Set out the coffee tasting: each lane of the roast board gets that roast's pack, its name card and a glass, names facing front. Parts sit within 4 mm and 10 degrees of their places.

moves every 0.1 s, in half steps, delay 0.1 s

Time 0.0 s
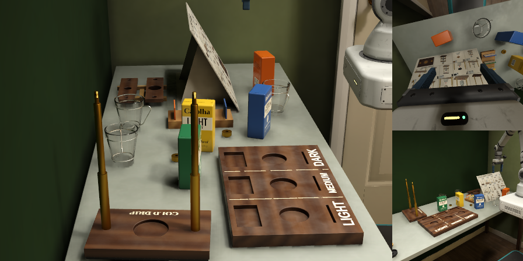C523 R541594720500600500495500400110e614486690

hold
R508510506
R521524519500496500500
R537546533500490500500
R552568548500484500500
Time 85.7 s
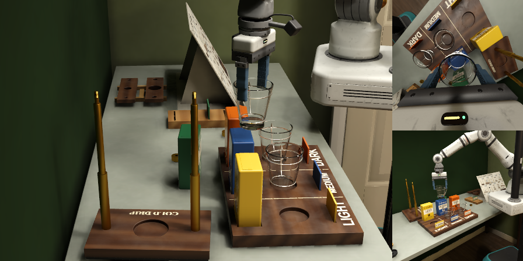C523 R534608553500600501448500415083e579509625

R573530396
R563546397500504500500
R548570416
R531590439498502500500
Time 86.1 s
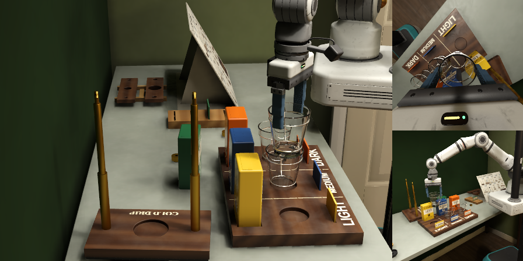C523 R549617530500600501445500417083e584520611

R513596468
R502588490
R498568500
R498544502
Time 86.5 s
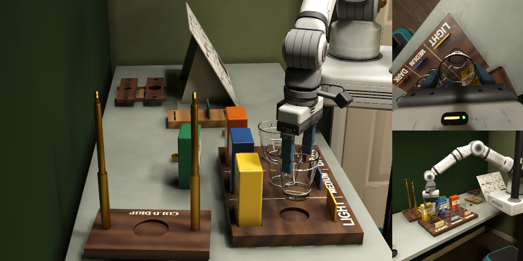C523 R552636524500600500444500417083e584533601

R498520500
hold
R500498500
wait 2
R498512502
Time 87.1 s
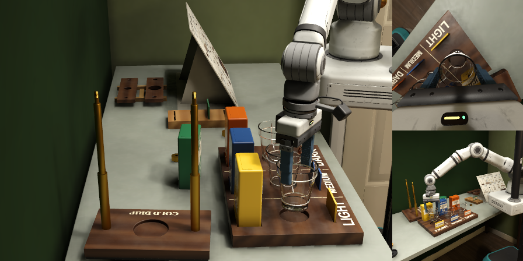C523 R552641524500600500444500417083e583536600

R499526504
R499530504
R500524502
R500518500
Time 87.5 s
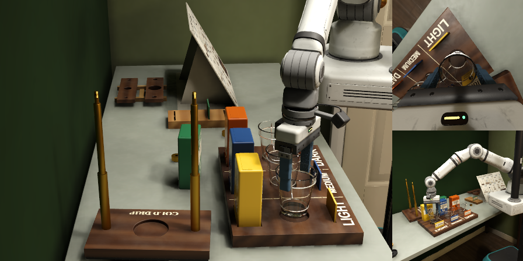C523 R551645525500600500444500417083e583538599

R500516500500500500520
R500508500
hold
hold
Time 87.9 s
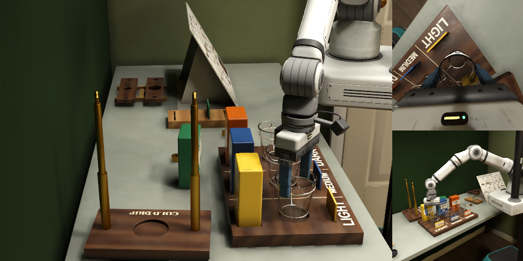C523 R551648525500600500444500417090e582540598

hold
hold
R500496500
R500476500
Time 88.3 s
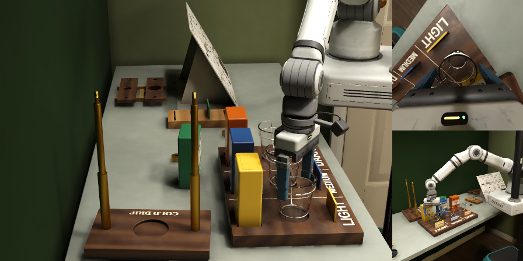C523 R551649525500600500444500417103e582540598

R500454502
R507432509500494500500
R515422522500484500507
R531412544500466500500
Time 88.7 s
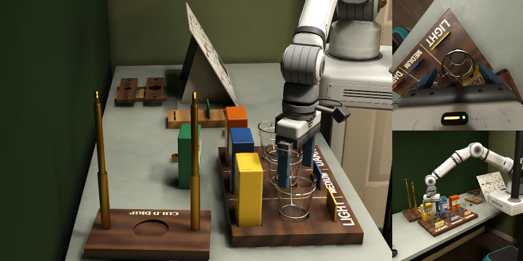C523 R552640526500600500446500416103e583535601

R544406562500450500500
R549408571502444500500
R550416573502446500500
R544434566502454500500
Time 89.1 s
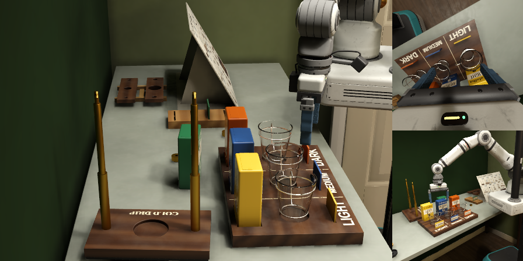C523 R560620537500600499476499403110e590515613

R539452557502464500500
R528480540502478500500
R518502524
R508508511
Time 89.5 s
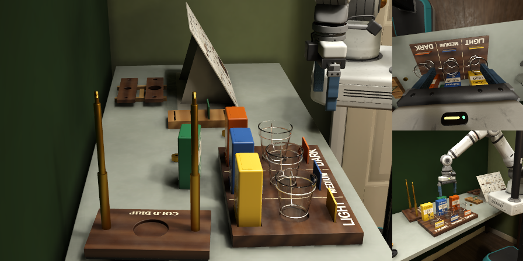C523 R569610549500600499503499400110e596503625

hold
hold
hold
R500500500500498500500
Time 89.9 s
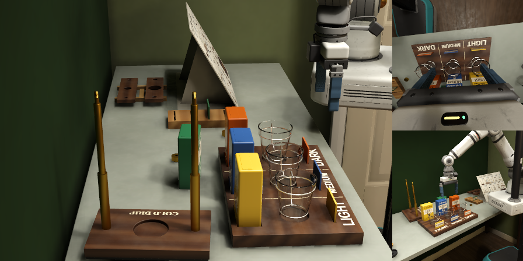C523 R570611551500600500503500400110e597502625

R500500500
hold
hold
hold
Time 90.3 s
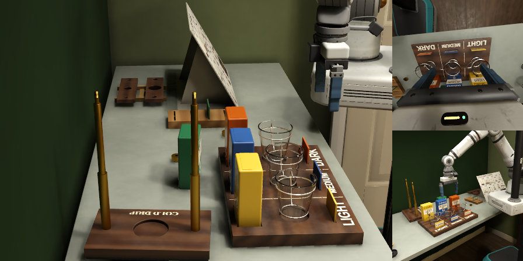C523 R570611551500600500504500400110e597502625

hold
hold
hold
hold
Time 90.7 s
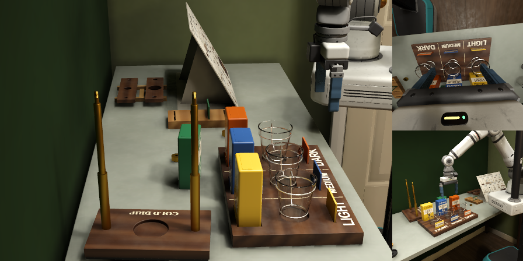C523 R570611551500600500504500400110e597502625

hold
hold
hold
hold
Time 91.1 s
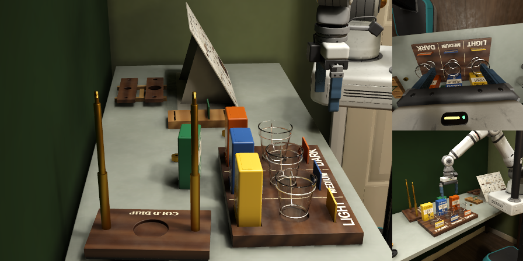C523 R570611551500600500504500400110e597502625

done
